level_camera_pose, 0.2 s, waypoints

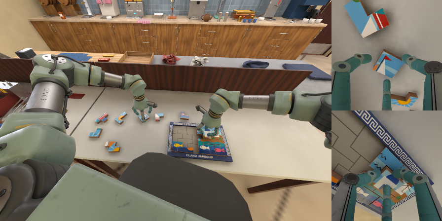R 226 545 329, 0 100 0, 99 0 16, 30, tips 0 -23 146, 20 11 146, -20 12 146. L -143 556 454, 0 100 0, 20 0 -98, 72, tips 0 44 147, 38 -22 146, -38 -22 146. Base. Head 19 48. Camera 586, 0 75 66, 100 0 0
R557636332500600500599500516030t500500500i500500500m500500500 L464639364500600500520500402072t500500500i500500500m500500500 B500500500 E500500

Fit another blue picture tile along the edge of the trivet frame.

R556637332500600500599500516015t500510496i485492493m515492494 L464641364500600500520500402072
